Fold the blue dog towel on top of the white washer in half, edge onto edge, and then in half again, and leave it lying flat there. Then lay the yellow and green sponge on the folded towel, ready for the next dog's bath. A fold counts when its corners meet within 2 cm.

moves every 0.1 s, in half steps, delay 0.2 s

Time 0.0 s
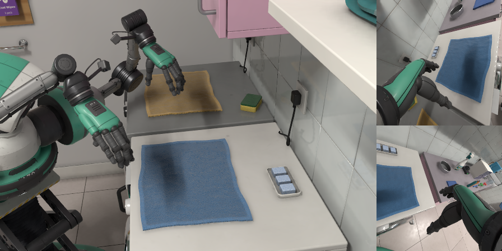C532 R449635444500600501579500438096t515488623i521606624m504606625r487607622l472604602e366611407 L473637533500600501421499561096t515512623i521394624m504394625r487393622l472396602e435655595

hold
R498492502 L498492502
R496476503e500486502 L496478503e506488497
R495456505498500498500e499470504 L494460503498500498500e504470499
R495442505e493454509 L494442503e498450502
R495442505e495454511 L494440503e500444500
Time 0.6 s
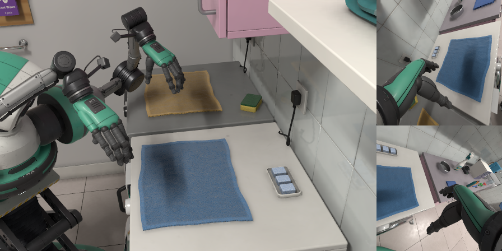C532 R449630445501600500579500438096t515488623i521606624m504606625r487607622l472604602e366608408 L473632533500600500421500561096t515512623i521394624m504394625r487393622l472396602e436652594

R498446500e493456511 L498444500e498442502
R504454498e493458509 L502452498e493446505
R503460496e493460507 L504462498e493452507
R503462496e493460507 L504462500e493452507
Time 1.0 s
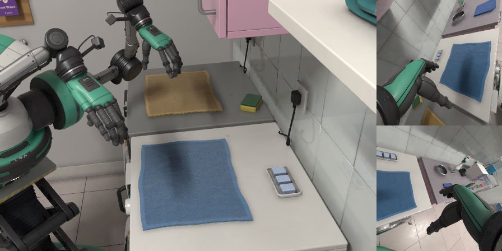C532 R448618445501600500579499438096t515488623i521606624m504606625r487607622l472604602e364598411 L472621533500600500421500561096t515512623i521394624m504394625r487393622l472396602e435640595

R502468498e495462505 L502466498502500500500e491456507
R502482498502500502500e496472502 L502482498e493468505
R504498498e500490498 L504494498e498488502
L504504498
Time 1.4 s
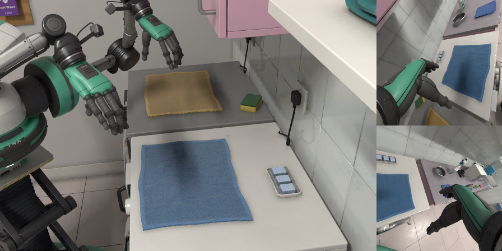C532 R449612445501600501579500438096t515488623i521606624m504606625r487607622l472604602e363591412 L472614533500600501421500561096t515512623i521394624m504394625r487393622l472396602e434631596

hold
hold
hold
R498504502500496500500t500504501i500496501m500496500r500496500l500497502 L494506501500512500500t500496501i500504501m500504500r500505500l500503502
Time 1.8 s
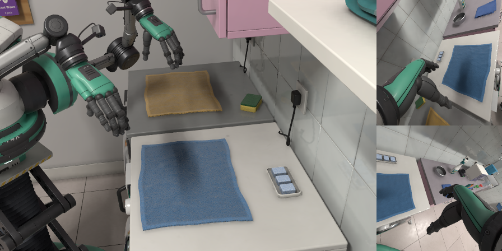C532 R450613444500600501579501438096t515488623i521606624m504606625r487607622l472604602e364591411 L473615532500600501421500562096t515512623i521394624m504394625r487393622l472396602e434632596

R502518502500492500500t500510501i500490501m500490500r500490500l500493504 L492518501500526500500t500490501i500510501m500510500r500510500l500507504
R510542499500486500500t500511501i500488501m500488500r500488500l500491504 L490540501500542500500t500489501i500512501m500512500r500512500l500509504
R514558498500482500500t500513500i500488500m500488500r500488500l501491504 L486556500500554500500t500487500i500512500m500512500r500512500l501510504
R516568500500482500500t500512500i500489500m500488500r500488500l501492503 L482566500500560502500t500488500i500511500m500512500r500512500l501508503
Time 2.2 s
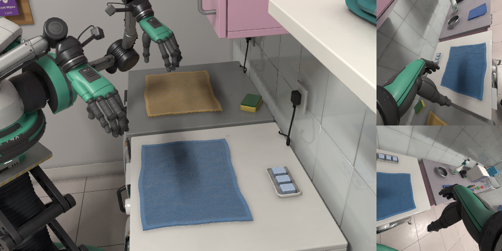C532 R450617445500600501582501443084t515497624i521595626m504597625r488597622l472597606e363593409 L472619533500600501433500574084t515503624i521405626m504403625r488403622l472403606e433636596

R516568500500482500500t500512500i500489500m500488500r500488500l500491502 L480566500498562500500t500488500i500511500m500512500r500512500l500509502
R514568500500480498500t500513500i500489500m500488500r500488500l500488501 L480566500498562500500t500487500i500511500m500512500r500512500l500510501
R514568500500480498500t500503500i500499500m500499500r500495500l500493500 L482566500500562500500t500497500i500501500m500501500r500505500
R514568498500480500500t501516498i500493499m500497499r500496500l500495500 L482566500500560500500t501484498i500507499m500503499r500504500l500506500
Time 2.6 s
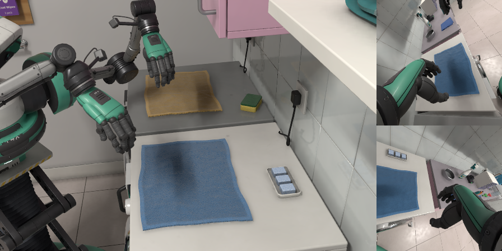C532 R454633445500600501590500456051t515514624i521580626m504580625r488580622l473582609e364601405 L467634532500600500476500597051t515486625i521420626m504420625r488420622l473417609e430649596

R516568498500482500500t500501500i500495500m500495500r500496500l500497500 L482566500500560500500t500499500i500505500m500505500r500503500
R516568500500482500500t500502500m500495500l500497500 L482566500500562500500t500498500m500505500l500503500e485514506
R514568500500480500500t500501500i500498500m500499500r500498500 L482566500500562500500t500499500i500502500m500500501r500502500e482502514
R514568500500480500500t500499500i500500499m500499500 L482566500500560500500t500501500i500500499m500501500e487500510
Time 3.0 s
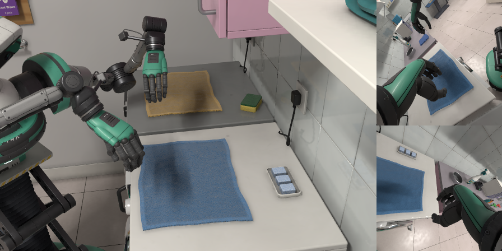C532 R457647444500600500595500469042t515519624i521575626m504577625r488576622l473578609e365608401 L464648532500600500520500598042t515481624i521425626m504423625r488423622l473422609e427656595

R514566498500482500500i500501500 L482564500500560500500i500499500e491492509
R514568498500482500500i500501500 L482566500500562500500i500499500e493488509
R514568500500482498500m500499500 L482568500500562500500e497480510
R514568500500480498500 L482566500500562500500e503474508
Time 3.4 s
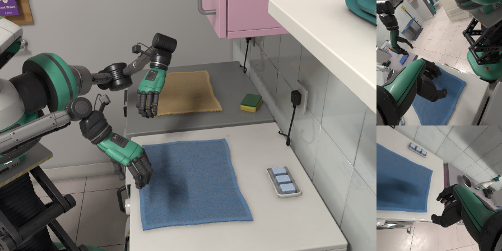C532 R460660444499600500598501480042t515518624i521576625m504576625r488576622l473578609e366616399 L460661532500600500555500583043t515482624i521424625m504424625r488424622l473422609e425655598

R514570500500480500500 L482566500500562500500e508474503
R514568498500482500500 L484566500500560500500e514474498
R512566501500482500500 L486566500500560500500
R510558499500480498500 L488556499500562498500
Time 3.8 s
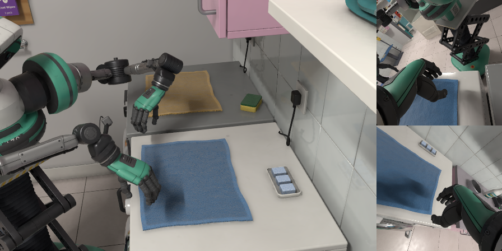C532 R463676444500600500600500496042t515518624i521575625m504575625r488576622l473578609e367623398 L456676532499600500588501547043t515482624i521425625m504424625r488424622l473422609e426650599

R508544499500482498500 L492542499500560498500
R504530500500486498500 L494530501500546500500
R502516500500492500500 L496518500500528500500
R500508500500496500500 L498508500498512500500
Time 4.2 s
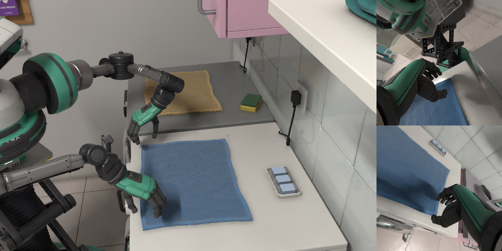C532 R465684444500600500600500507042t515518624i521575625m504575625r488576622l473578609e367629398 L455684532500600500599500514043t515482624i521425625m504424625r488424622l473422609e431643597

hold
L500498500500500500500
hold
hold
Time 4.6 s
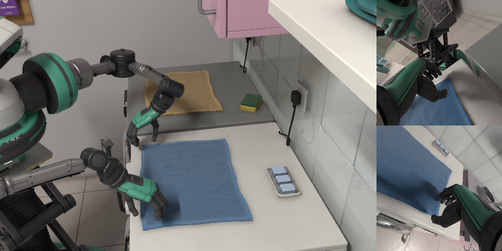C532 R465685444500600500600500508042t515518624i521575625m504575625r488576622l473578609e367630398 L455686532499600500600501508043t515482624i521425625m504424625r488424622l473422609e432642596

R500500500 L498502500
R498514500 L498514498
R498530500 L496528496
R498538498 L498534496500500498500
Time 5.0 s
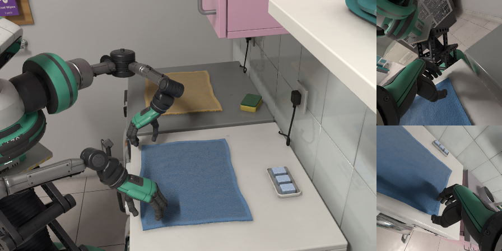C532 R465687444500600500600500508042t515518624i521575625m504575625r488576622l473578609e367630398 L455687532500600500600500508043t515482624i521425625m504424625r488424622l473422609e432642596

R498532498 L498532498
R498522500 L498522498
R498512500500500502500 L498510500
hold
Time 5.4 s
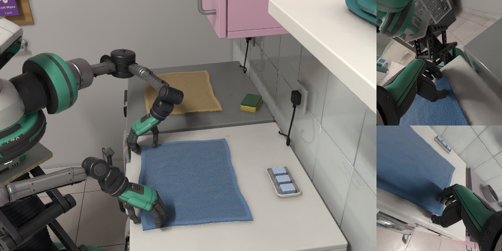C532 R465693444501600500600499508042t515518624i521575625m504575625r488576622l473578609e367633398 L454692531501600500600499508043t516483624i521425625m504424625r488424622l473422609e432642596

Lt499499500
hold
Rm500500501
R500506500t500502500i500498500m500498500r500497500l500497500 Lt500497500i500502500m500503500r500503500l500503500
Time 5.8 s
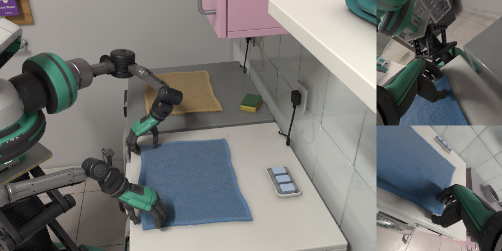C532 R465693444501600500600499508042t515518624i521576625m504575625r488576622l473578609e367633398 L454693531501600500600499508043t515483624i521425625m504424625r488424622l473422609e432642596

R502506500500500502500t500505500i500496500m500496500r500495500l500495500 L502504500t500495500i500504500m500505500r500505500l500505500
Rm500496500r500495500l500495500 L504504500i500504500m500505500r500505500l500505500
R502506500t500504500i500496500m500496500r500495500l500495500 Li500504500m500505500r500505500l500505500
R500506500t500504500i500496500m500496500r500495500l500495500 Lt500496500i500504500m500505500r500505500l500505500
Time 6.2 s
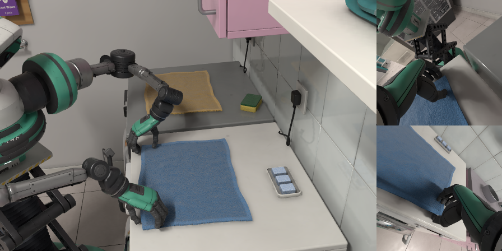C532 R465693444501600500600499508036t515522624i521573625m504572625r488571622l472574609e368633398 L455693531501600500600499508038t515481624i521428625m504429625r488428622l473426609e432642596

Rm500496500r500495500l500495500 Li500504500m500505500r500505500l500505500
Rt500504500i500496500m500496500r500495500l500495500 Lt500496500i500504500m500505500r500505500l500505500
Rt500504500m500496500r500495500l500495500 Lt500495500i500504500m500505500r500505500l500505500
Rt500504500i500497501m500496501r500495500l500495500 Li500504500m500505500r500505500l500505500
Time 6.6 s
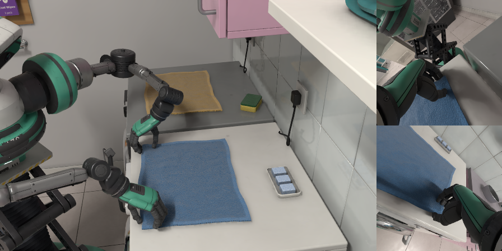C532 R465693444501600500600499508028t515526624i521570625m504568625r488565622l472567609e368633399 L455692531501600500600499508031t515480624i521433625m504435625r488435622l472433609e432642596

Rt499504500i500497501m500496501r500495500l500495500 Lt500494500i500504500m500505500r500505500l500505500
Rt499504500i500496500m500496500r500494500l500495500 Lt500494500i500504500m500505500r500505500l500505500
Rt500504500i501493500m500495500r500494500l500495500 Lt500493500i500504500m500505500r500505500l500505500
Rt500504500m500495500r500494500l500495500 Lt500493500i500504500m500505500r500505500l500505500
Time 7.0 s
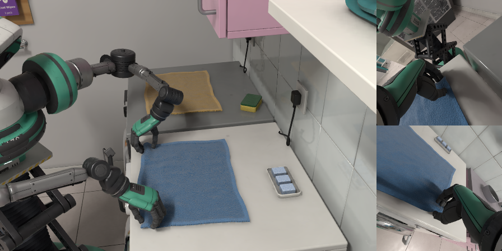C532 R465692444501600500600499508018t515531624i521565626m504563625r488557622l472560609e368633399 L455692531501600500600499508022t515477625i521439625m504442625r488442622l472440609e432642596

Rt500504500i500494500m500495500r500494500l500495500 Lt500492500i500504500m500505500r500506500l500505500
Rt500505500i500494500m500495500r500494500l500495500 Lt500496499i500505500m500505500r500506500l500505500
Rt500505500i500494500m500495500r500494500l501495500 Li500505500m500505500r500506500l500505500
Rt500505500i500494500m500495500l501495500 Li500505500m500506500r500505500l500505500
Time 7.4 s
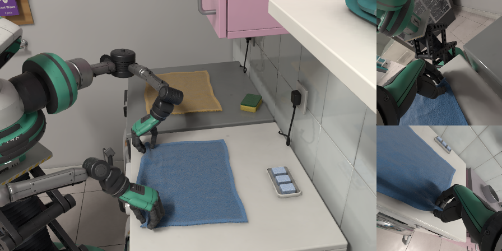C532 R465692444501600500600499508007t515536625i521558626m504557625r487550622l472554609e368633399 L455692531501600500600499508012t515472625i521444625m504448626r487449622l472446609e432642596

Rt500506500i500493500m500495500 Li500505500
Rt500507499i500497499m500494499 L500504500i500505499
R498500498t500504499m500494500l500499500 L500496500i500506499
R498490498m500496499 L498484500t501489498m500503498
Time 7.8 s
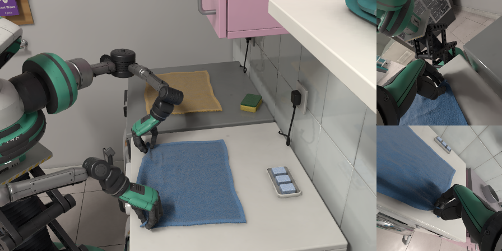C532 R465692444501600500600499508003t515537626i521556627m504553626r488547622l473549609e368633399 L455692531501600500600499508006t515473624i521450625m504453626r487453622l472451609e432642596

R492476497t501520493i499488496m500495497 L492472499t503474492i499510495m501507496
R482466498t504534484i498480492m501492494 L482464498t505462484i498518491m501510494
R464470498t506544476i498475489m501489493 L466472498t505461481i497520489m501511493
R455482497i496476488 L455482497
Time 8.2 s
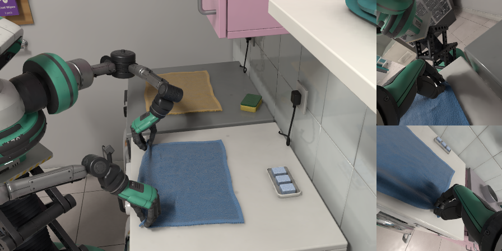C532 R464688444500600500600500508000t515538625i523554626m504553626r488547622l473549609e366631397 L453688531500600500600500508000t515467624i521451625m505453625r487453622l472451609e431643597

R461488496 L461488496t505462481i497522489
R478486499i497475488 L478486499
R506470499m502487493 L506470501
R529454503 L529454503t506461480i496523488
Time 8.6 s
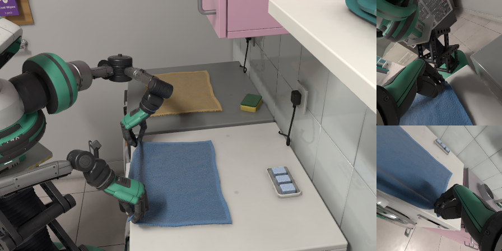C532 R456684443500600500600500508000t514540625i522554626m503553626r488547622l473549609e361629393 L446684531501600500600499508000t515466624i522452625m504453625r487453622l472451609e428648598

R527464503t507542476 L526464501500500502500
R510484501
hold
Rm498487493 L498498500
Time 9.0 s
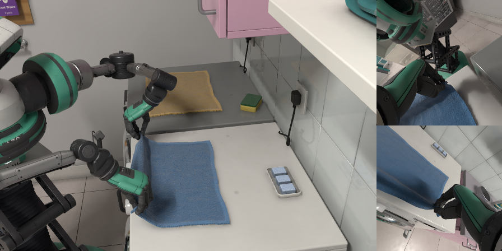C532 R460678444500600500600500508000t515540625i521554627m507553626r488547622l473549609e364627395 L450678531500600500600500508000t515466624i522452625m504453625r487453622l472451609e431644597

R500500500
hold
hold
hold
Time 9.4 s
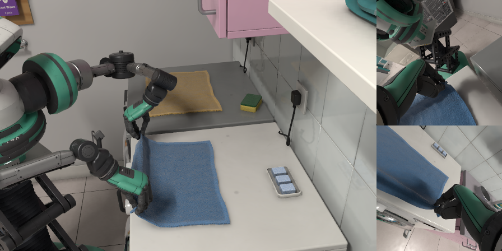C532 R460678444500600500600500508000t514540625i521554627m503553626r488547622l473549609e364627395 L450678531500600500600500508000t515466624i522452625m504453625r487453622l472451609e431644597

hold
R508492501500500498500 L510492501
R522480501499500494500 L524480501
R546458501499500490500 L549460502
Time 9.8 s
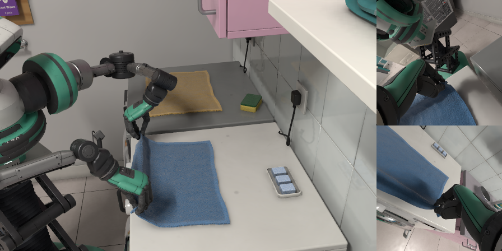C532 R461678444500600500600500508000t514540625i521554627m503553626r488547622l473549609e364626396 L451678531500600500600500508000t515466624i522452625m504453625r487453622l472451609e432643597

R568446500501500488500 L569448502500500498500
R585446502501500488500 L585450504
R591462502499502488500 L593466503500502498500
R595486503498502486500 L597494505
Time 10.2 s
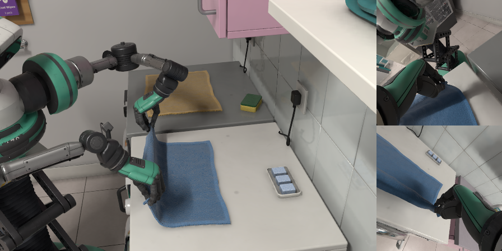C532 R474669444507600500599493508000t514540625i521554627m503553626r488547622l473549609e370624402 L463668531500600500600500508000t515466624i522452625m504453625r487453622l472451609e437630593

R595514503498502484500 L597520503e536438444
R589542502498500486500 L589546504e537462439
R581556501498500486500 L579562503500502498500
R569566502500502486500 L567570504
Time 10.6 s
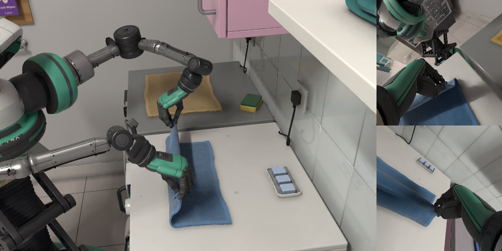C532 R493670445516599499598484508000t514541625i521554627m503553626r488547622l473549609e381628415 L483671532500600500600500508000t515466624i522452625m504453625r487453622l472451609e445615581

R559564501498502484500 L555568504500502496500
R544558501498502484500 L541560503
R530546501498500486500 L530548503
R518534498499500488500 L518534502
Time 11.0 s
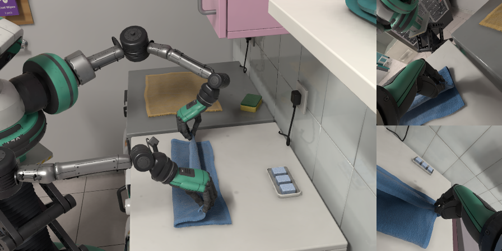C532 R506683445525597499597475507000t514541625i521555627m503553626r488547622l473549609e387637428 L495684532501600499600499507000t515466624i522452625m504453625r487453622l472451609e451615570

R510522499 L508522503
R504510500 L502510502
hold
hold
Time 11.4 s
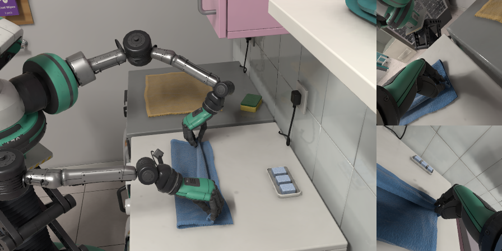C532 R508688445530596499595471507000t514541625i521555627m503553626r488547622l473549609e388640431 L498689533501600499600499507000t515466624i522452625m504453625r487453622l472451609e453617566

hold
hold
R500496500t507540477 L500498500t505461481i496521488
R502492500t505527486i499484493m502495496r499507501l498507501 L502492500t503472489i498510495m501502497r499493501l498494501
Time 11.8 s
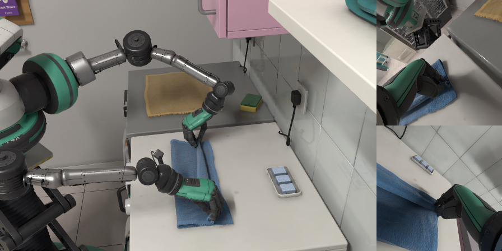C532 R508688445530595499595470507000t514541625i521555627m503553626r488547622l473549609e388640431 L498689533501600499600499507000t515466624i522452625m504453625r487453622l472451609e453617567

R504484500t502499497i500507499m501511499r499519501l498519502 L502484502t501497499i499490501m500489499r499479502l497483502
R504474500t501479500i499519499m501517499r499526500l500526500 L504478502t500517501i500475500m500474500r499475500l501473500
R504460500t500474500i498519499m501515499r500518500l501519499 L502478502t500521501i500476500m500476500r501483499l502479499
R500446498t500477501i499517499m500514500r501509499l502508499 L502482500502498500500t500519501i500481499m500482500r501492498
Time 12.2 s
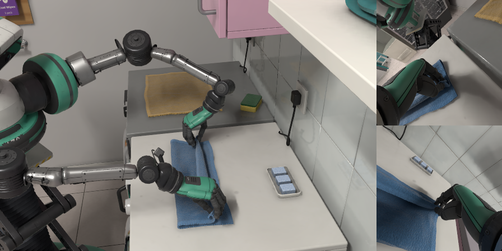C532 R509684445530595499595470507021t515531624i521567626m504567625r486569623l471571611e388639432 L498686533501600499600499507023t515472624i521435626m504434625r486431623l471429611e453616566

R478432486500500502500t500491500i500507499r501506499l501505499 L502482500502488500500t500507500i500493500m500494500r501494499l501496499
R452426471501500506500i501501500m500504501 L502476498500474500500t500501500
R424440456501500512500t500501500 L500472498498456500500t500499500
R408460450502500518500i500499500 L500472500500442500500i500501500l500499500
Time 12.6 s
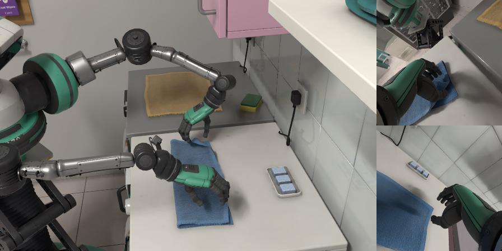C532 R505673442528596499596472507046t515516624i521577625m504577625r487576622l472578609e385632423 L499683533501600500599499516046t515484625i521423626m504423625r488424622l472422609e452615568

R401472447502500520500 L500474502500434500500
R401476447502500520500 L500474502500434500500
R401476447502500520500 L496476502498434500500
R403476449500498520500 L493478505498434500500
